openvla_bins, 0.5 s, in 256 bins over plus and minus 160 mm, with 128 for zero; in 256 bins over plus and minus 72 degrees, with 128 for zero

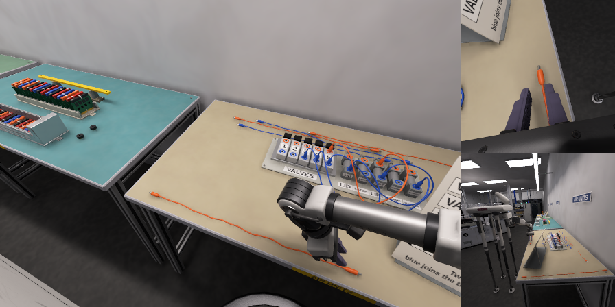R 273 253 514, 60 72 36, -37 65 -67, 21. Base. Camera 591, 0 -73 -69

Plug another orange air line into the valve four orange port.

132 135 129 127 130 127 49 128 128 128
